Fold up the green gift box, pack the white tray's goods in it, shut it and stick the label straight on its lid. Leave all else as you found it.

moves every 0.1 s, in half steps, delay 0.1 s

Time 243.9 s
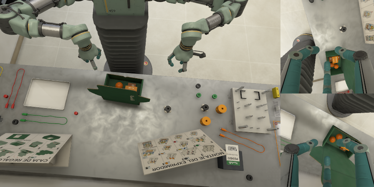C572 R439714363500600500599500484053t500465647i530517647m470517647e370647375 L553706355499599486527487405044t500530647i526485647m474485647e608654407

R499496496500498500500 B497502498
R499496494 B496502497
R498496491 B495503497
R496498487500498500500 B494504496
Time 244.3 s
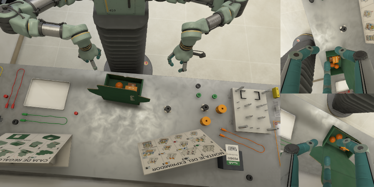C572 R439713363500600500599500484053t500465647i530517647m470517647e370647377 L553706356499599486526487404044t500530647i526485647m474485647e608654408

R497498483 B493505495
R498498481500498500500 B492505494
R496496477500496500500 B491506494
R495496475 B490507493
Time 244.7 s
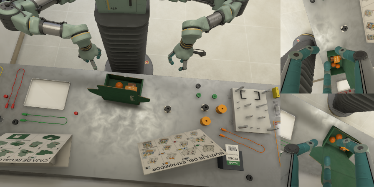C572 R439714363500600500599500484053t500465647i530517647m470517647e371648382 L553706358499599486525487404044t500530647i526485647m474485647e610654409

R495496473498496500500 L499496504 B489507492
R495498473498496500500 B488507492
R496498471 B488508492
R494498468500496500500 B487509491
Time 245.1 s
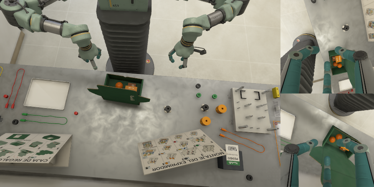C572 R439714363500600500599500484053t500465647i530517647m470517647e373649389 L554706361498599486522487403044t500530647i526485647m474485647e612654411

R495496464500496500500 B487509490
R495498464500496500500 B486509490
R495498464500496500500 B486509491
R495498464498494500500 B486509491
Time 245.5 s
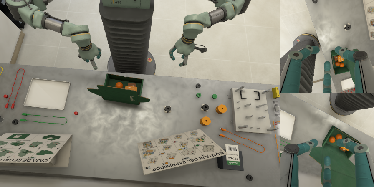C572 R439714363500600501599500484053t500465647i530517647m470517647e377651396 L555706364498599487519487403044t500530647i526485647m474485647e614654413

R493496464 B486509490
R493496464498496502500 B486509490
R493498464500496500500 B486509490
R495498464500494500500 B487509491
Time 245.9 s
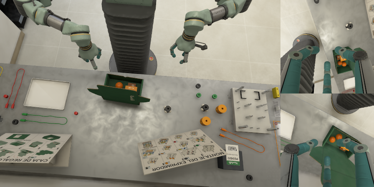C572 R439713363500600500599500484053t500465647i530517647m470517647e381652403 L556706368498599487517487402044t500530647i526485647m474485647e617654415

R494498466 B487508491
R496496467498496500500 B487508491
R494498468500496500500 B488508491
R493498472500496500500 B489507492
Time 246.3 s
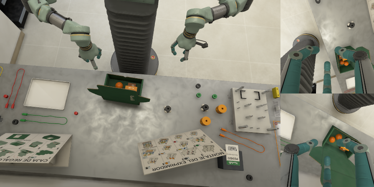C572 R439713363500600500599500484053t500465647i530517647m470517647e385654409 L557706372497599487514487402044t500530647i526485647m474485647e619654416

R495498473 B490507493
R495498475498498500500 B490506494
R496498477498496500500 B491506494
R495496483 B492505494
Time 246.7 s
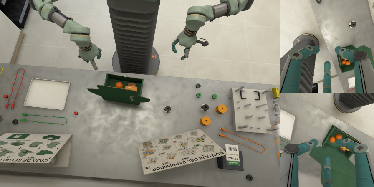C572 R440714363500600500599500484053t500465647i530517647m470517647e389655413 L559706374497599487512487402044t500530647i526485647m474485647e621654418

R495496485 B493504495
R496498487500498500500 B495503496
R496498489 B496503497
R495498493 B497502498
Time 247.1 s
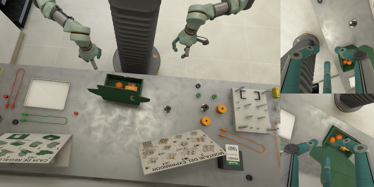C572 R439713363500600500599500484053t500465647i530517647m470517647e391655415 L559706376497599487511487401044t500530647i526485647m474485647e622654418

R497498495 B498501499
hold
hold
hold
R498500502500484502500 L481512474496516497500t500505500i504498500m496498500
